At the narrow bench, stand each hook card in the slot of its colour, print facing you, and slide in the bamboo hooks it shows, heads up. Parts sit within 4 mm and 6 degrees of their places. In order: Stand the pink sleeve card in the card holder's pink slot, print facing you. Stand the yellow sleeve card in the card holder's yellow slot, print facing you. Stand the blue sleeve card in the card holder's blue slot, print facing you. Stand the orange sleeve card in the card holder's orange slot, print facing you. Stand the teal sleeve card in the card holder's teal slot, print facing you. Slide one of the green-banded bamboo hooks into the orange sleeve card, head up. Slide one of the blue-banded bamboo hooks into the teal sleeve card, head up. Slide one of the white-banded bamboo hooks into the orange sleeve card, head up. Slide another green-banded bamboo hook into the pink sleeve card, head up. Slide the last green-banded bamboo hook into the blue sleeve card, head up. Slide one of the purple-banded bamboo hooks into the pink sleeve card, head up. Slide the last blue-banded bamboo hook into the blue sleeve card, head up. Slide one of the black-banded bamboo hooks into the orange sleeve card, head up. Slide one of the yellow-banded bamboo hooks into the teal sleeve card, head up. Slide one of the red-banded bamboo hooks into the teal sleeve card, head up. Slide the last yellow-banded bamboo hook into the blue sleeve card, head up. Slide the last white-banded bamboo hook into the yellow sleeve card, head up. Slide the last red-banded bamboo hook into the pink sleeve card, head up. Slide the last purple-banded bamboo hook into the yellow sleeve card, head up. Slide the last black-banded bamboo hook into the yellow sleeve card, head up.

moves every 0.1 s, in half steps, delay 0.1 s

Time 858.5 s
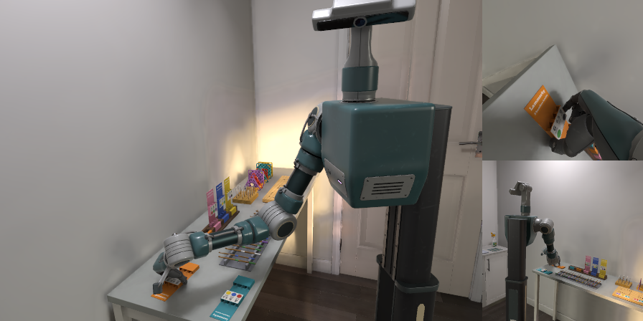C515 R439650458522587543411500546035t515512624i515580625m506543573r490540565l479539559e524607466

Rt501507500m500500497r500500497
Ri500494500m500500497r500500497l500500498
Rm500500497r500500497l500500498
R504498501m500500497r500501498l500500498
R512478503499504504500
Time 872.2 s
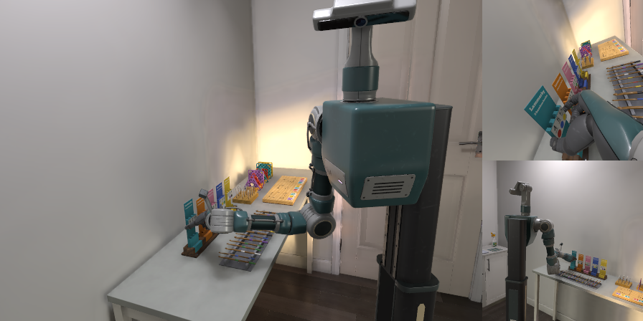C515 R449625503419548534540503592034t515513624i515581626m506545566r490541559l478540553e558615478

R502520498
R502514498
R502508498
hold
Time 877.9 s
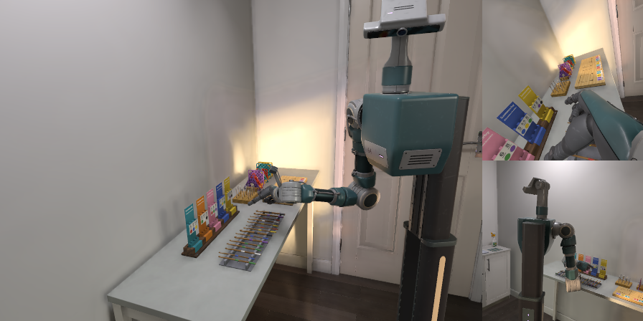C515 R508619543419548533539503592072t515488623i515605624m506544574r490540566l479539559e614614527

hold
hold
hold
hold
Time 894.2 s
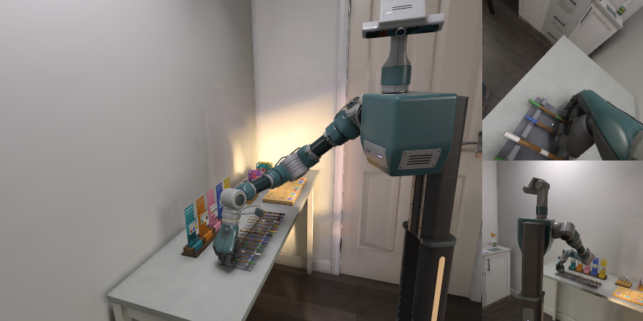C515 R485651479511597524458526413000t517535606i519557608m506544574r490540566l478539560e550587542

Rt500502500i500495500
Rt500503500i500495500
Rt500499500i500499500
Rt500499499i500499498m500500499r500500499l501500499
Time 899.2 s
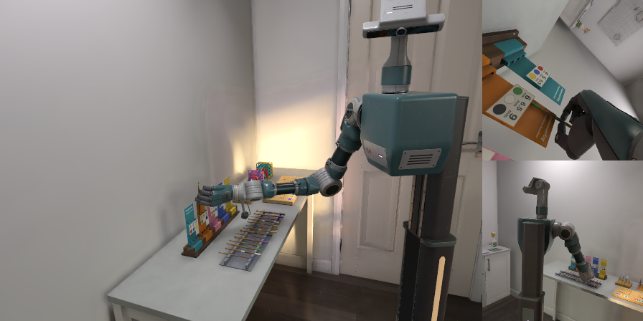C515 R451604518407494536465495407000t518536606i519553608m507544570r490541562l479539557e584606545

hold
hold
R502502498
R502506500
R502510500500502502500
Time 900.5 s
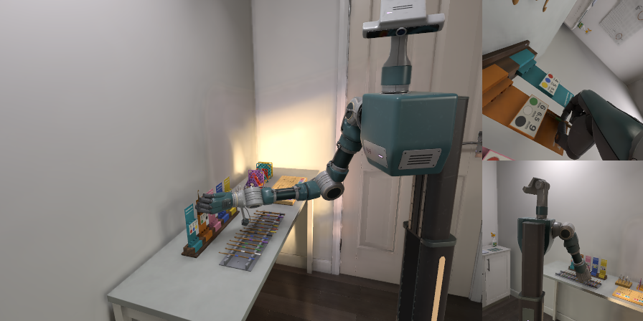C515 R451611519407496536464494407000t518536606i519553608m507544570r490541562l479539557e585608541

R504498499t499501499l500500499
R507500495500500498500t500501500i500499500l500500499
R523506487497500487500t500499500i500501500l500500501
R539512474492500474500i500502500l500500501
R547520463483500455500t501498500i500502500
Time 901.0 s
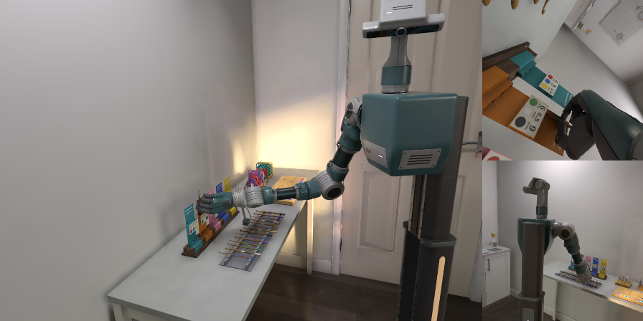C515 R453612517407502536464495407000t517535607i519554608m507544570r490541562l478539557e586605546

R546528459480500440500t500494502i499508500m500500501r500500501l500500501
R542536460481502430500t500494501i499509500m500500502r500500502e434410594
R537542461484504427500t500497499l500500502e425420561
R532542456486504425500m500500502r500500502e422436528
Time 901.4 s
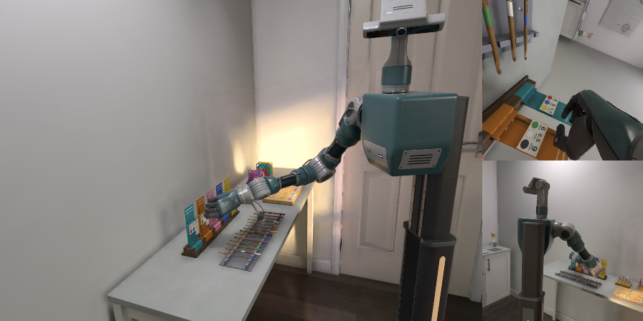C515 R463622508419549534461500408009t518530607i518563608m507544572r490541564l478539558e576590563

R530540457486506425500t500501499m500500502r500500502l501500501
R528542455488510426500m500500502
R526544455490512426500
R523548452491514428500
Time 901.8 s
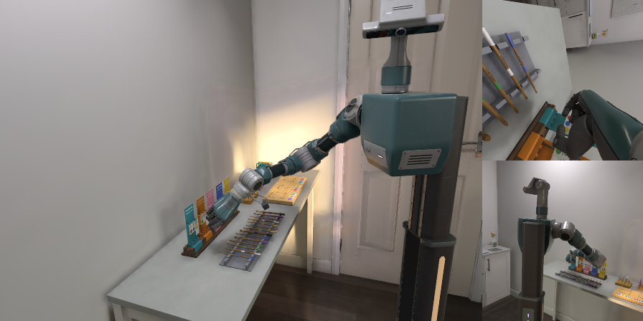C515 R469631501450580533460512409008t518530606i518564608m507543574r490541566l479539559e561584560

R521550453491518428500
R520552455492518435500
R519550461494516443500
R514544472497512460500
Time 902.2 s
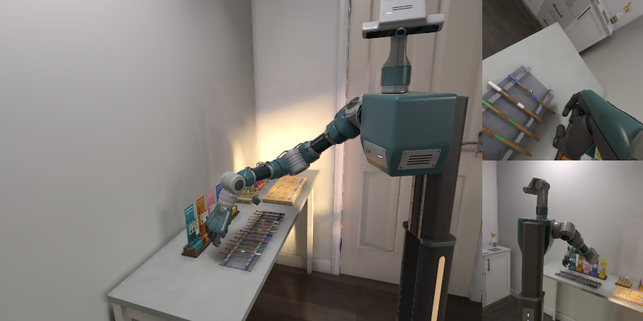C515 R475643491501595530459528413008t518530606i518564608m507543574r490541566l479539559e549584546

R510534484497508477500
R506520491498504489500
R503508497
hold
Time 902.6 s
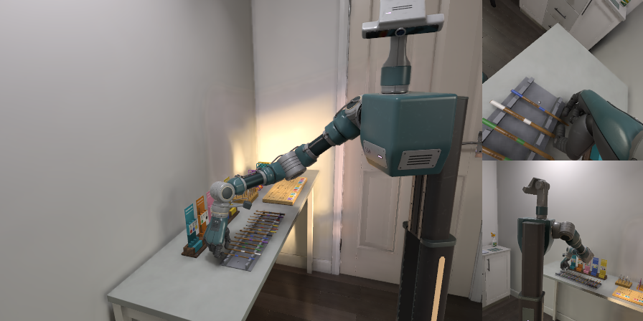C515 R477648489513595529460532414008t518530606i518564608m507543574r490541566l479539559e547585540

hold
hold
hold
hold
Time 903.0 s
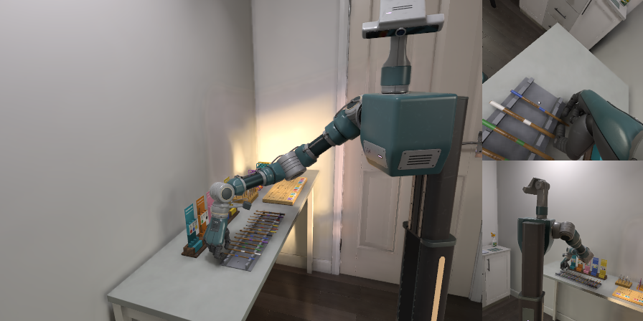C515 R477648489513595529460532414008t518530606i518564608m507543574r490541566l479539559e547585540

R502500498i500499499
R502510498t500505500i501495500
R502518500
R502516500i500495500
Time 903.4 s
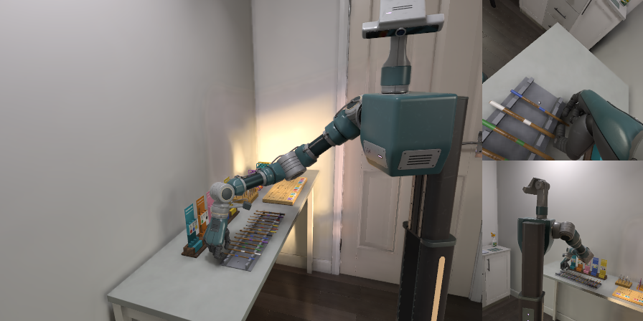C515 R477650489513595529459532414003t518534606i519560608m507543574r490541566l479539559e547586540

R502508498i500495500
Rt500501500i500495500
Rt500501500i501495500
Rt500502500i501495499
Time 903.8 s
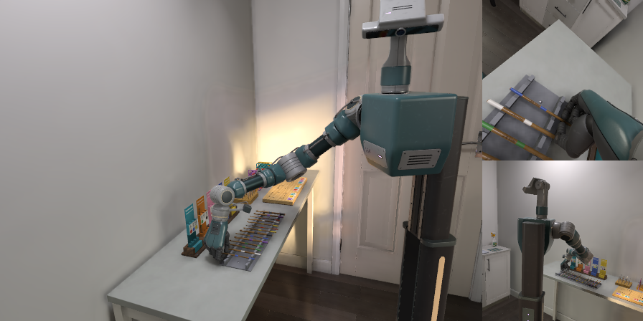C515 R477651489513595529460532414000t518536606i519555608m507543574r490541566l479539559e547586539

Rt500503500
Rt500500499i500499499
Rm500500499r500500499l500500499
Rm500500498r500500498
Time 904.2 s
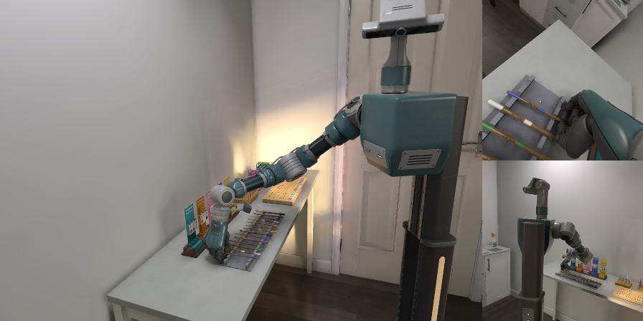C515 R477651489513595529460532414000t518536607i519553608m507543574r490541566l479539559e547586539

Rt500501500i500499500l500500498
hold
Rt500502499m500500499r500500499
R502494498i500498499m500500498
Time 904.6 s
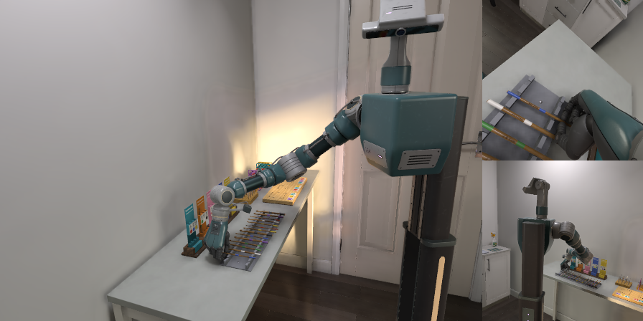C515 R477651489513595529460532414000t518536606i519553608m507544572r490541564l479539557e547586539

R502486498t500502499r500500499l500500499
R500476498
R500468498
R502462498r500500499
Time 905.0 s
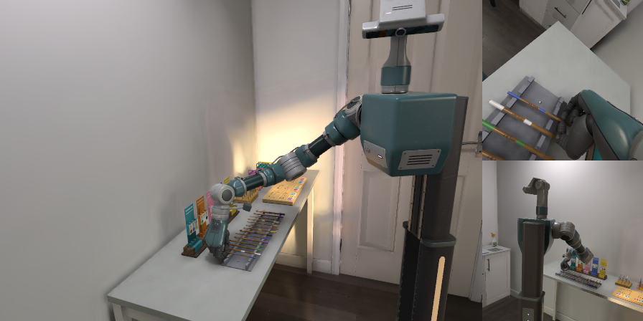C515 R477648489512595529460532414000t518536606i519553608m507544570r490540563l479539557e547585540

R500456502501500506500
R494450507500496516500
R487442511499488531500
R482434516498482547500
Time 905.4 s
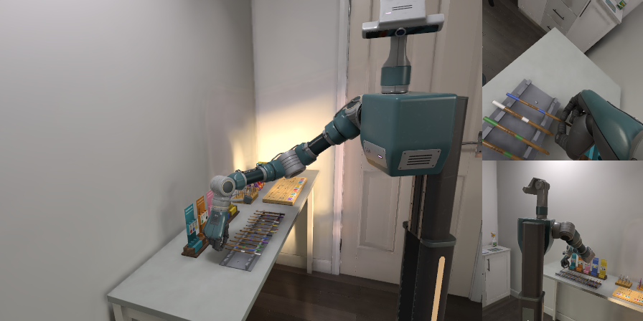C515 R475637491501596529459527413000t518536606i519553608m507544570r490540562l479539556e548583546

R479430520498480557500
R481432520499480561500
R480434518498482563500
R478434516498484565500
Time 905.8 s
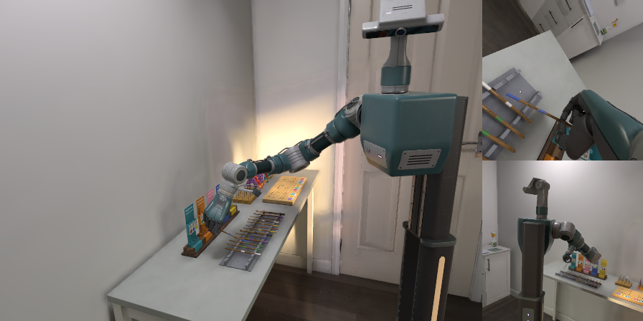C515 R469623495459588525464509407000t517536606i519553608m507544570r490540562l479539556e557582559

R476434515500488566500
R476432515502492566500
R475432513504496566500
R471430512508500567500
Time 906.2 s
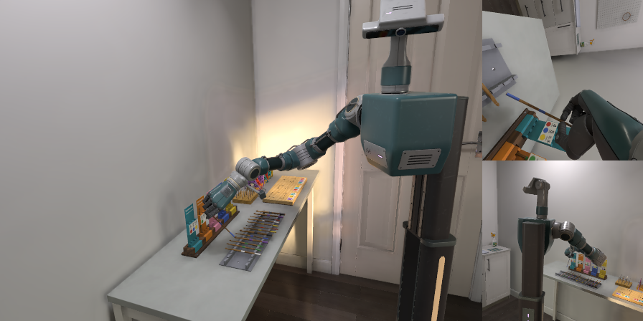C515 R463611498427565522468496405000t517536606i519553608m507544570r490540562l479539556e567584565

R468430507512504566500
R464430506517508563500
R464436506518512557500
R466446507519512551500
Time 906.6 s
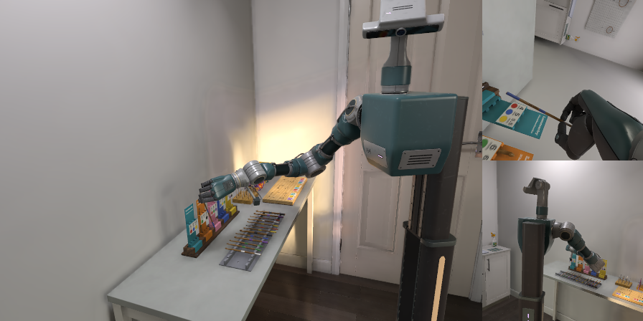C515 R454593501407521529468489406000t517536606i519553608m507544570r490540562l479539556e573595556

R470464506518510539500
R472480506513506525500
R481492504507504514500
R491496502503502507500
